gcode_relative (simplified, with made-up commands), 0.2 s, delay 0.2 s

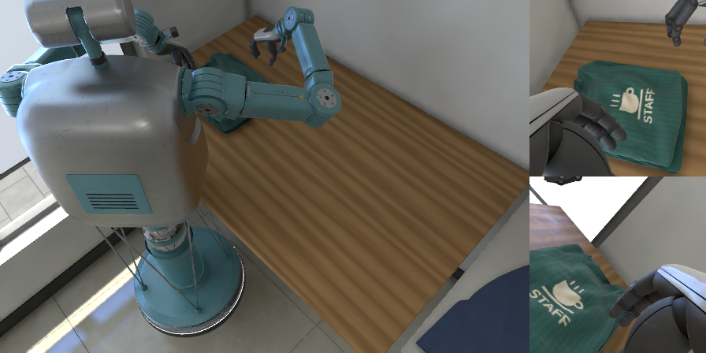R 446 -346 1004, 8 10 -99, 54 83 13, 44, tips 15 17 125, 21 76 126, 4 77 125. L 320 -123 1042, -34 -38 -86, -94 7 34, 44, tips 15 -17 124, 22 -76 125, 4 -76 125. Base. Camera -694 -447 1888, 59 7 -80, 4 -100 -6

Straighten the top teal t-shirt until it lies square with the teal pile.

T1 G91 G1 X-14.7 Y4.9 Z-16.8 A4.6 B-3.5 C-2.0 S44.0
T2 G91 G1 X0.0 Y0.0 Z0.0 A0.0 B0.0 C0.0 S44.1
